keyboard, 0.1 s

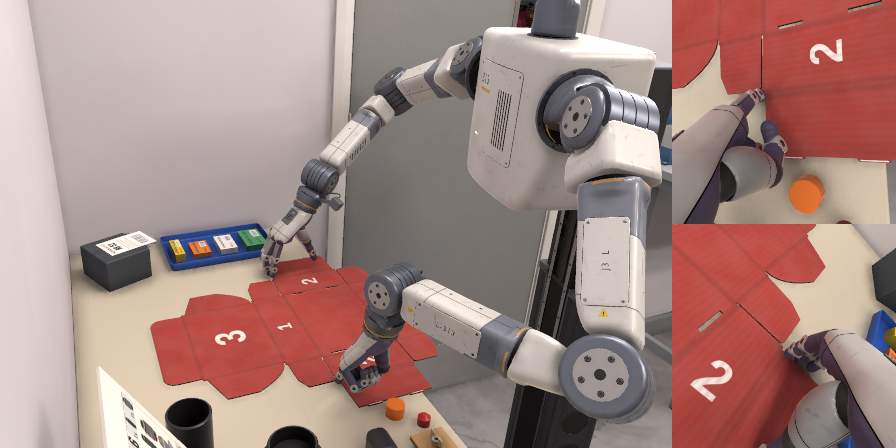R -78 688 1287, 11 99 7, -85 13 -52, 96, tips 15 -12 123, 21 105 124, 4 106 125, -13 107 122, -28 104 102. L 106 681 810, 35 90 -25, 75 -43 -51, 0, tips 28 -83 87, 27 -143 97, 6 -41 64, -10 -38 58, -21 -38 55. Base. Camera 710, 2 41 91, 100 -4 0

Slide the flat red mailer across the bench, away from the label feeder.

R> index 0 -1 1 L> index 1 0 -1
